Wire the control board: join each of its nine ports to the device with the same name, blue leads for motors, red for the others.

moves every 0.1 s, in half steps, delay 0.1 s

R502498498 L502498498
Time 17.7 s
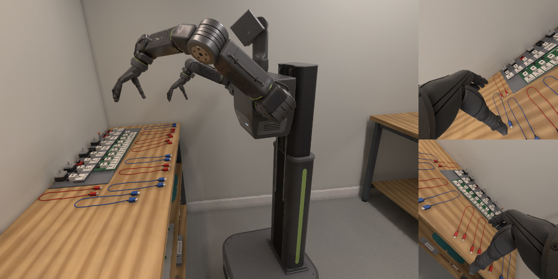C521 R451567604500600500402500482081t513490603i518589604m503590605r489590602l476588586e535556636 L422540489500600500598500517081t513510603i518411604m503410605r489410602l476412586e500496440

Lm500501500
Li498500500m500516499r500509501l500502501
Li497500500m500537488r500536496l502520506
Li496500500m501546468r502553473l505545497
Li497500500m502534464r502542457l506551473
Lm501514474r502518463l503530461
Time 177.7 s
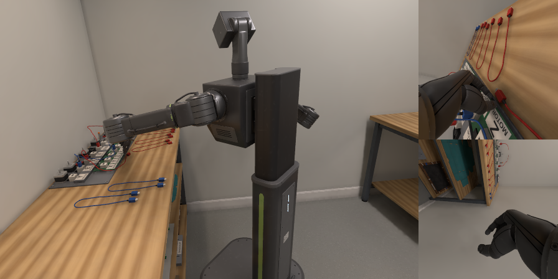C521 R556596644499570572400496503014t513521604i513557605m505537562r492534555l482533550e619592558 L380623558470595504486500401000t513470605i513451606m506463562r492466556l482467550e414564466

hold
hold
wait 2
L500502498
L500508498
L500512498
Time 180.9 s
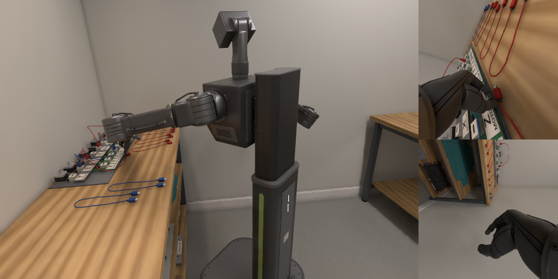C521 R556596644499570572400496503014t513521604i513557605m505537562r492534555l482533550e619592558 L381624555469595496512500401000t513470605i513451606m506463562r492466556l482467550e414563464

L507500497
L509500497500502500500
L513500496500504500500
L519500495
L523498494502506500500
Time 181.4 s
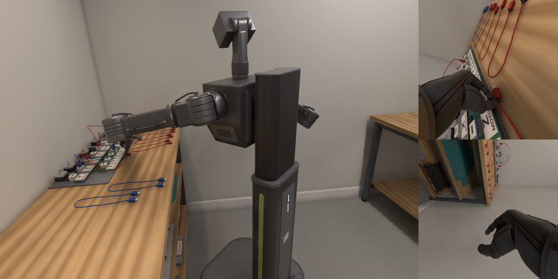C521 R556596644499570572400496503014t513521604i513557605m505537562r492534555l482533550e619592558 L383625555469595496511500401000t513470605i513451606m506463562r492466556l482467550e414563463

L527500494502506500500
L529500495500508500500
L532500493500508500500
L534500493500508500500
L534500493500508498500i500501499
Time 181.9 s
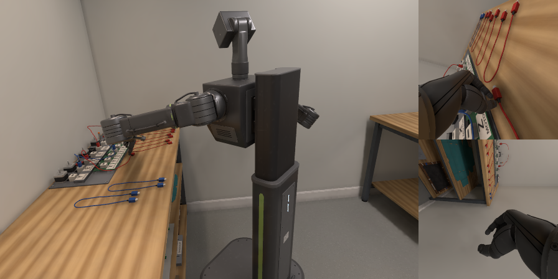C521 R556596644499570572400496503014t513521604i513557605m505537562r492534555l482533550e619592558 L388625554468595498506500400000t513470605i513451606m506463562r492466556l482467550e414563461

L534500493500508498500
L534500493500508498500
L530500493500508500500
L525500494
L519502495500506500500
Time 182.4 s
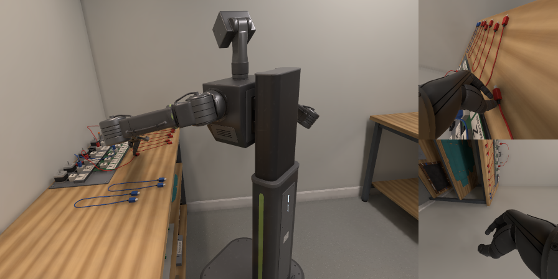C521 R556596644499570572400496503014t513521604i513557605m505537562r492534555l482533550e619592558 L394625553469595500501500400000t513470605i513452605m506463562r492466556l482467550e414564459

L515502496
Li500499501
L507500497
hold
hold
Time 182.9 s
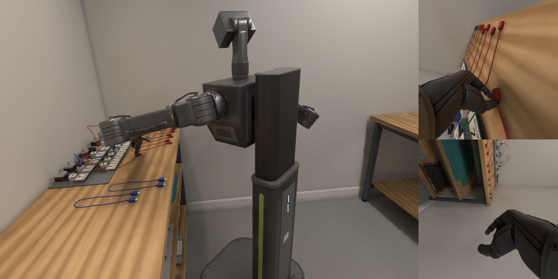C521 R556596644499570572400496503014t513521604i513557605m505537562r492534555l482533550e619592558 L396625553469595500499500400000t513470605i513451606m506463562r492466556l482467550e414564458

hold
hold
L496478497503496496500t500502499i500499499
L493460495506492491500t499509499i499493499
L491458492511482484500t499510500i499492500
L494472489514474476500t500507500
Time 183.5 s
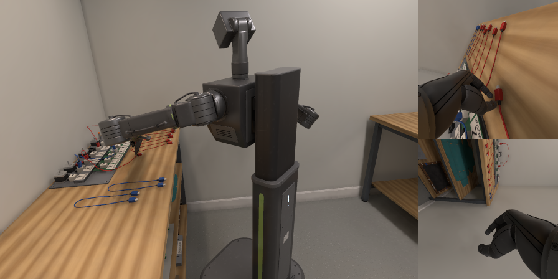C521 R556596644499570572400496503014t513521604i513557605m505537562r492534555l482533550e619592558 L396623553471596501500501400003t513472604i513449605m506463562r492466556l482467550e414563457

L494486489519468471500i500497500
L496496487519466469500
L494498487522466467500
L496498487522466467500
L496498487522466467500
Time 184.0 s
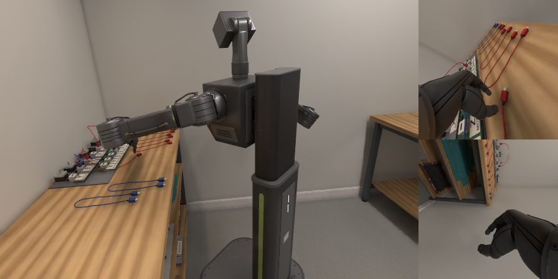C521 R556596644499570572400496503014t513521604i513557605m505537562r492534555l482533550e619592558 L395620551488599508521510403013t512479604i513443605m506463562r492466556l482467550e414564452

L496498487520466467500
L496500487520466467500
L496500487520466467500
L496500485519466469500
L498500486519466469500
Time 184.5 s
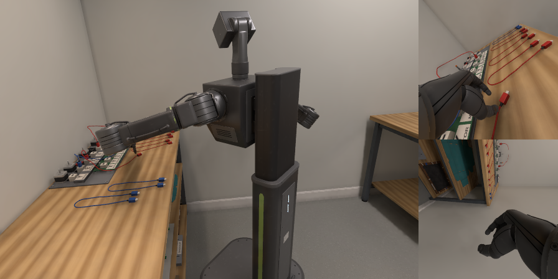C521 R556596644499570572400496503014t513521604i513557605m505537562r492534555l482533550e619592558 L395620550508597521546516413013t512479604i513443605m506463562r492466556l482467550e415567447

L496500485521466469500
L498500486522466467500
L498500486522466467500
L498500486520466467500e508510477
L498500486520466467500
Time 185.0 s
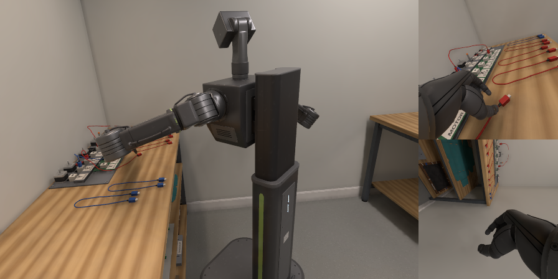C521 R556596644499570572400496503014t513521604i513557605m505537562r492534555l482533550e619592558 L395619548522590538569514428013t512479604i513443605m506463562r492466556l482467550e417570442

L498502488520466467500
L498500488519468469500
L500500488519470473500
L500500488516474476500
L500502490511478482500
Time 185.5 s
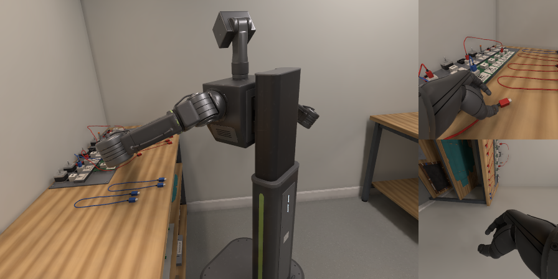C521 R556596644499570572400496503014t513521604i513557605m505537562r492534555l482533550e619592558 L395619546530577557586504449013t512479604i513443605m506463562r492466556l482467550e420574437

L499500494508486487500
hold
hold
hold
hold
